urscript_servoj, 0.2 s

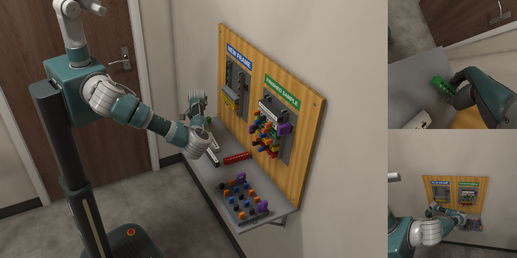R joints 49 37 -68 98 58 -57 -48, 540 -44 942, 40 -19 -90, -4 97 -23, 16, tips 15 31 124, 23 62 125, 6 62 125, -10 41 58, -21 40 52. Torso joints 845. Base. Camera -281 -1131 1974, 46 64 -62, 80 -60 -3
servoj([0.8478, 0.6454, -1.1874, 1.7046, 1.0128, -1.0025, -0.8423])
rq_move(212)
set_thumb([0.015, 0.031, 0.124])
set_index([0.023, 0.062, 0.125])
set_middle([0.006, 0.062, 0.125])
set_ring([-0.010, 0.041, 0.058])
set_little([-0.021, 0.040, 0.052])
set_torso([0.845])
set_base([0.000, 0.000, 0.0000])

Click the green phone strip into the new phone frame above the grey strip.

servoj([0.8013, 0.6837, -1.1495, 1.8156, 0.8395, -0.9719, -0.6504])
rq_move(251)
set_thumb([0.016, 0.041, 0.121])
set_index([0.022, 0.056, 0.123])
set_middle([0.006, 0.056, 0.122])
set_ring([-0.010, 0.042, 0.056])
